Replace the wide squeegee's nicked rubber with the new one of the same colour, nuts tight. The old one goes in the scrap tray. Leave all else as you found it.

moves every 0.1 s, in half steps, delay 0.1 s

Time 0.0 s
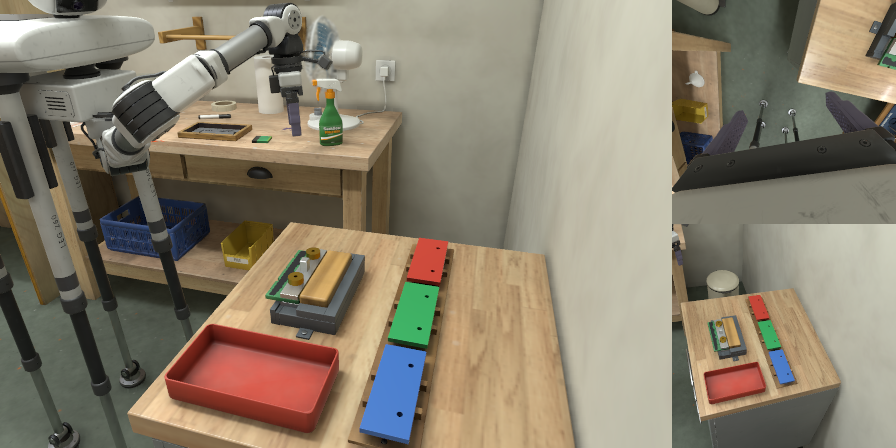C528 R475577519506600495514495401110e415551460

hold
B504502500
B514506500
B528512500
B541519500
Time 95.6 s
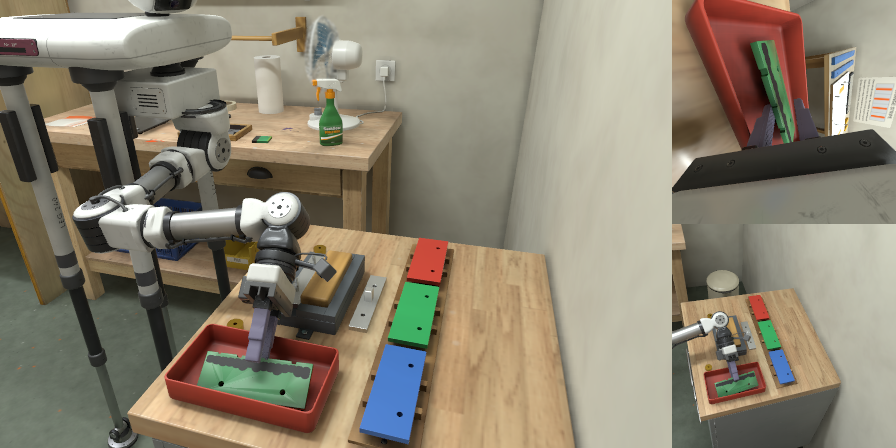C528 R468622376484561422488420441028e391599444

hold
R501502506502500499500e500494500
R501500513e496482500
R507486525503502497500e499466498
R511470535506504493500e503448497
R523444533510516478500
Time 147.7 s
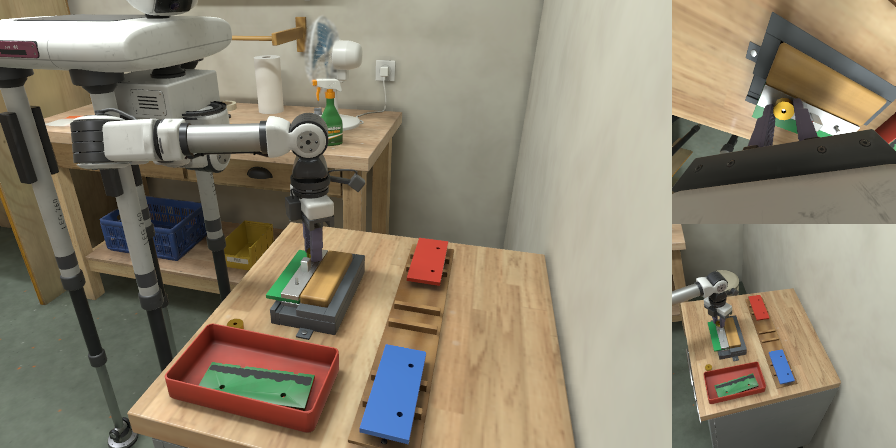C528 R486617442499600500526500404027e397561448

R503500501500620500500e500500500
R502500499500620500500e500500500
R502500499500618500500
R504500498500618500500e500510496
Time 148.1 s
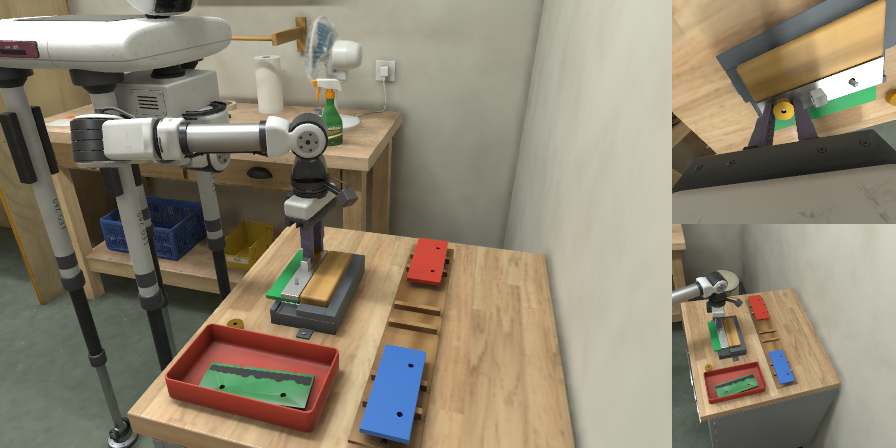C528 R486617442499600500447500415027e397561448

R502500499500620500500
R500500500502620499500e498510496
R500500500500500500500e500500500
hold
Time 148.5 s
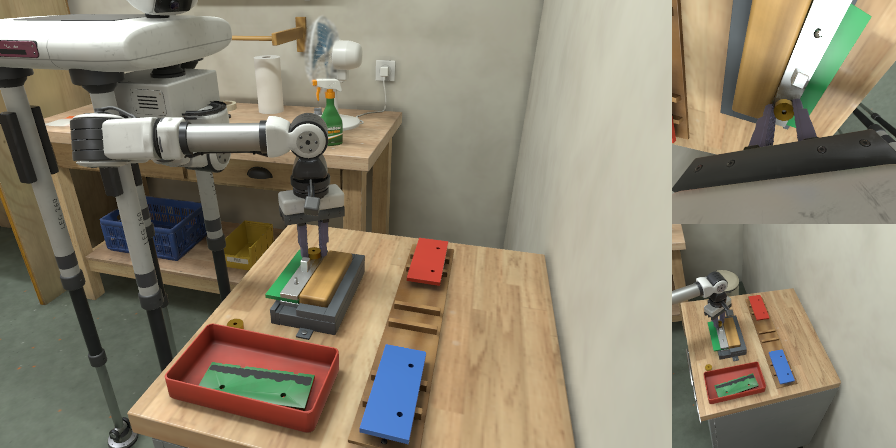C528 R487617442500600500402500480025e397561448

hold
hold
hold
R500500500500502500500
R500500500500526500500
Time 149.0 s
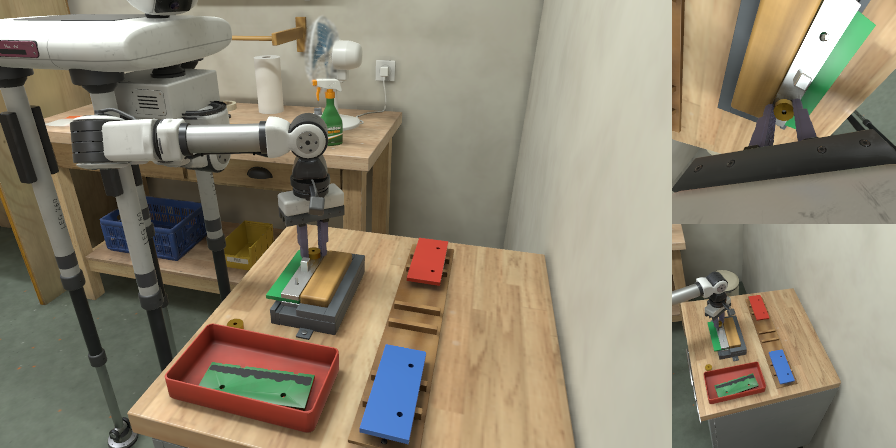C528 R487617442500600500408500462025e397562448

R500500500500548500500e501496502
R500500500500542500500
R500500500500522500500
hold
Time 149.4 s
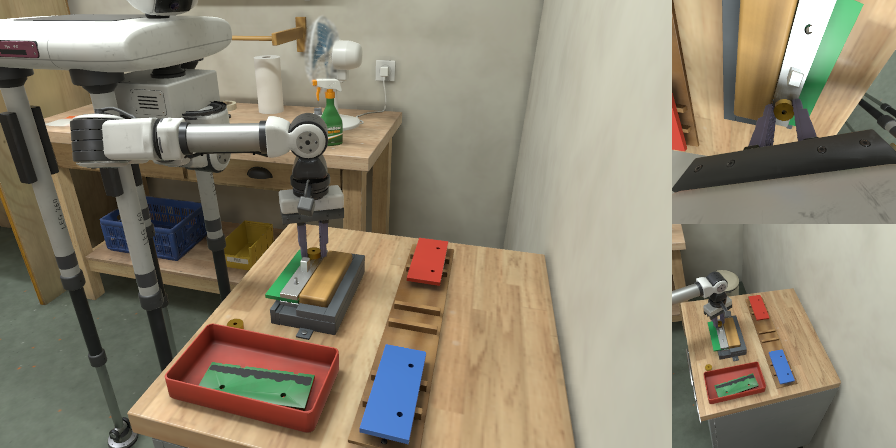C528 R487617442500600500402500482025e397561448

hold
R500500500500504500514
hold
hold
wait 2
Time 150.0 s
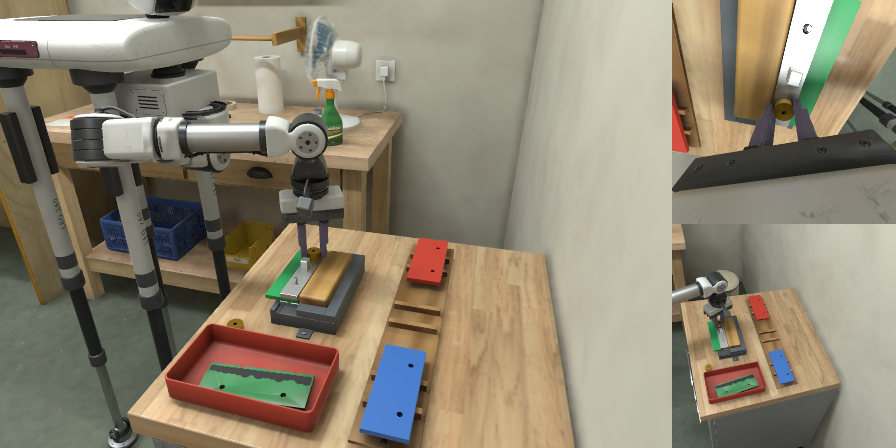C528 R487617442500600500401500484032e397561448

hold
hold
hold
R500478500500498500500
R499458498500490500500e501492502
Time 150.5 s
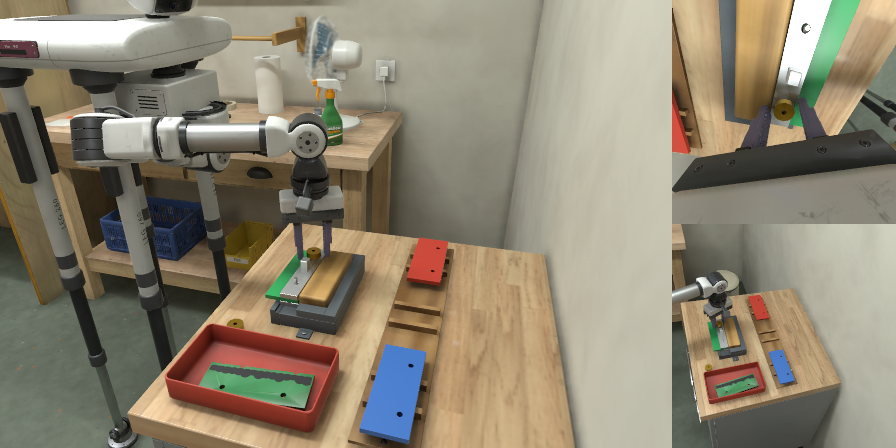C528 R487617442500600500401500485039e397561448

R493452490500460500500
R484466479500426500500
R464482459500400500500
R447492440499390498500
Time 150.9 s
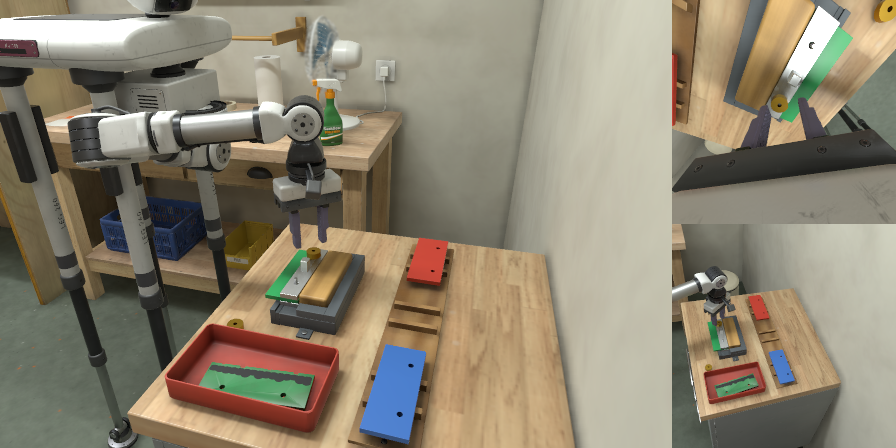C528 R484609439500600500412500452039e396561448

R437498427499386498500
R436502424499384498500
R435504422498382501500
R432504421498384501500
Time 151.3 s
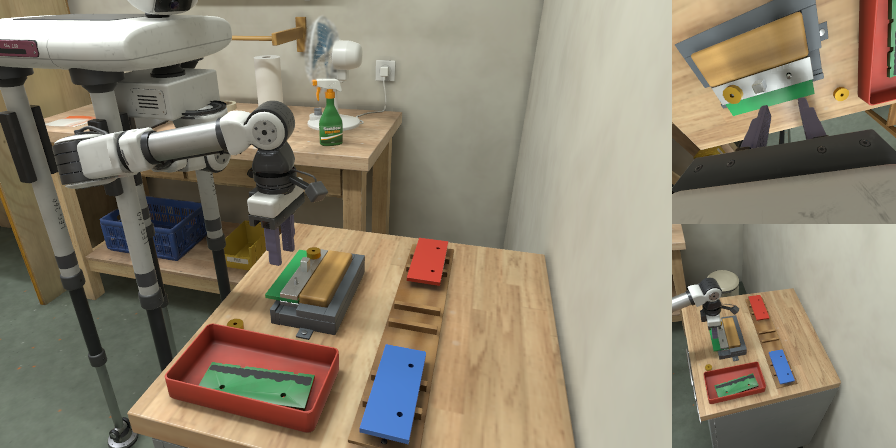C528 R472609425500600500472500404039e388570448

R433502423498384501500
R436508425500384500500
R446530437500388500500e472492515
R458554451499396498500e471482517
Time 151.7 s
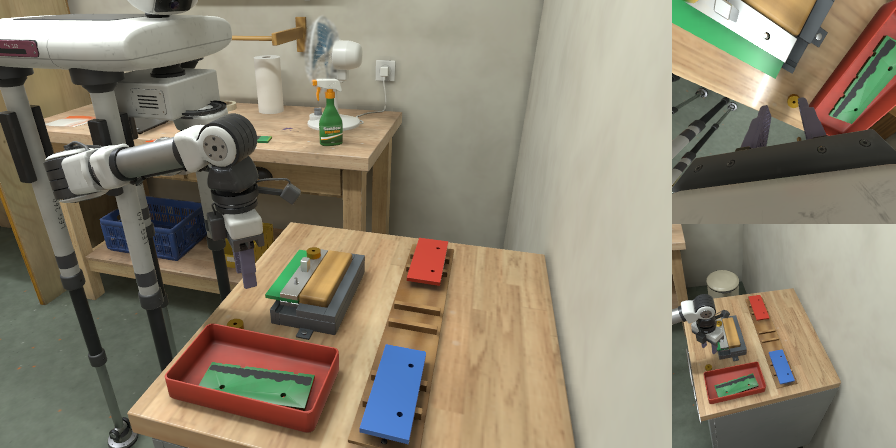C528 R459610410500600501549500413039e382577449

R474558472497424499500
R491552491498452501500
R500532500498478501500
R501512502500492500500
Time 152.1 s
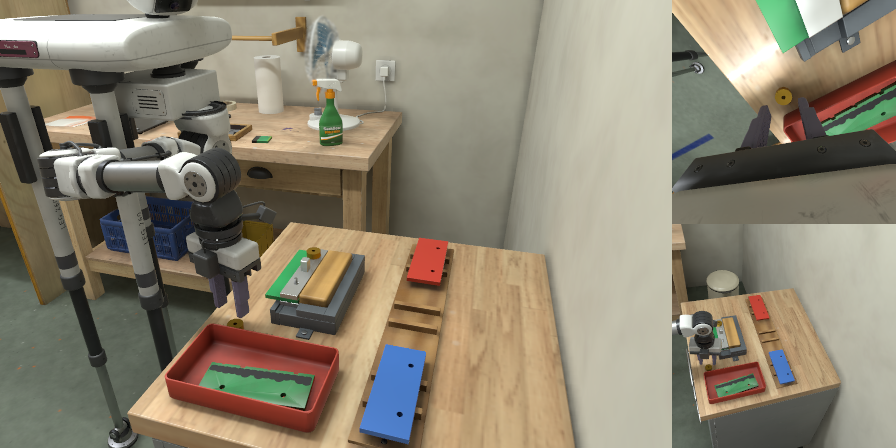C528 R454621405500600500584500445039e378576451

R500500500
hold
hold
R500518500
R500536500
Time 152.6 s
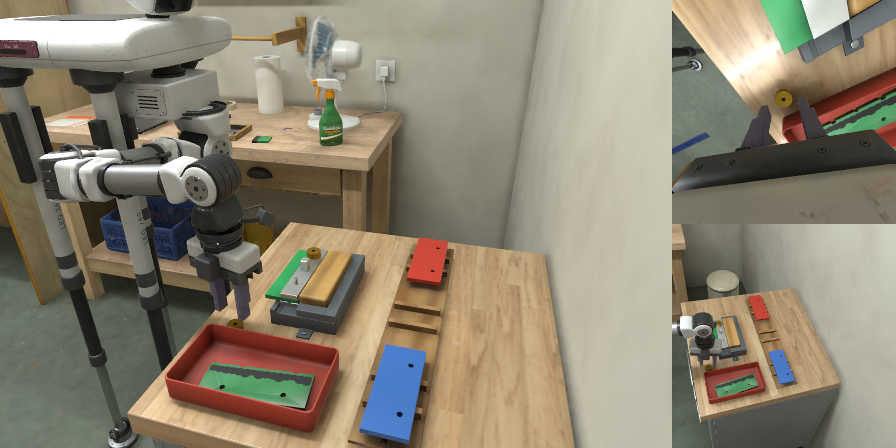C528 R454622405500600500584500446039e378578451

R500546500
R500540500
R500526500
R500510500
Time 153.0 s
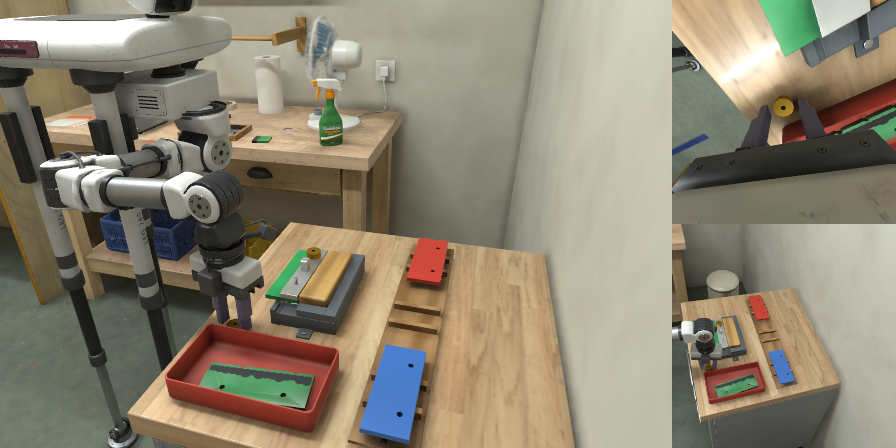C528 R454629405500600500584500446039e377581450

hold
R500498500500500500482
R500500500
R500500500
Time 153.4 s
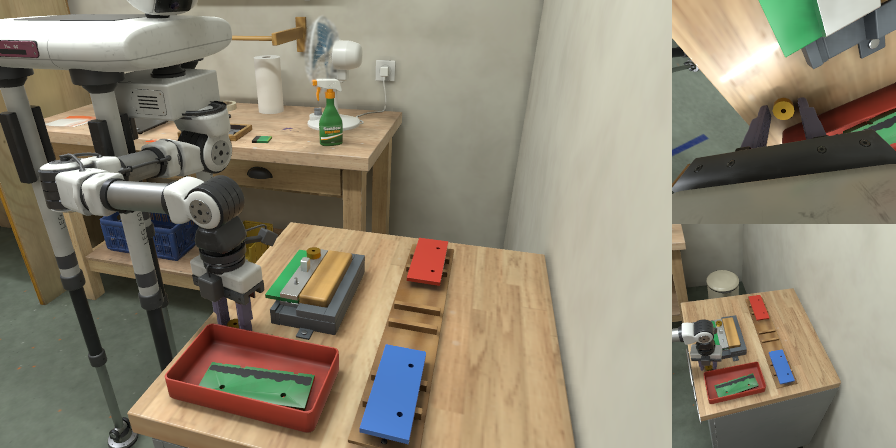C528 R454630405500600500584500446039e377582450

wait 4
R500500500500500500494
hold
hold
R500478500
R500456500500498500500
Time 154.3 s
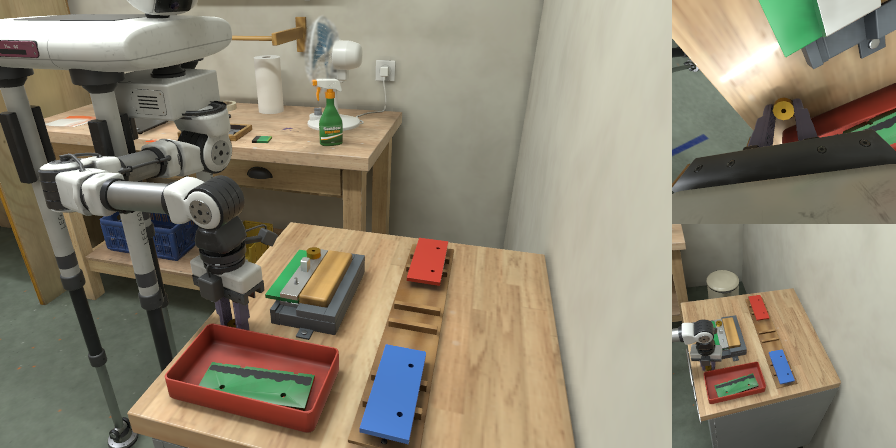C528 R454630405500600500584500446026e377582450

R505432502500484500500
R513422505500466500500
R531420515500440500500e527440501
R546430521498420501500e536444497
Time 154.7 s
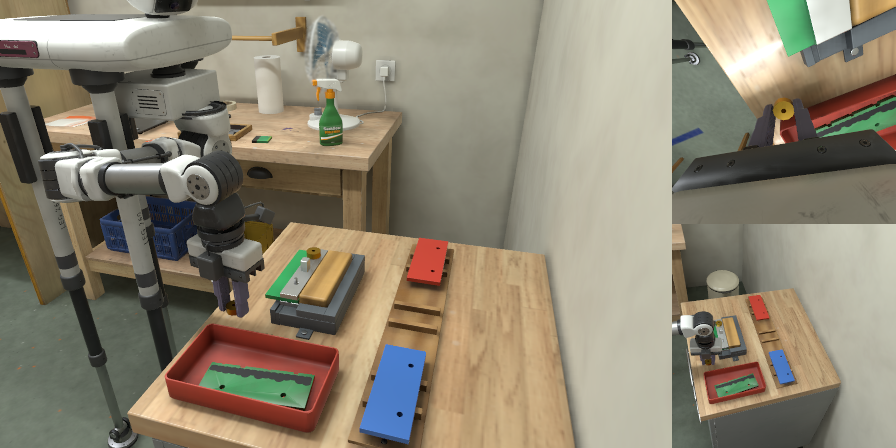C528 R455619405500600500590500456026e379576450

R563456529498404501500
R574484535500398500500
R580500537500394500500
R580502537500396500500e555488486
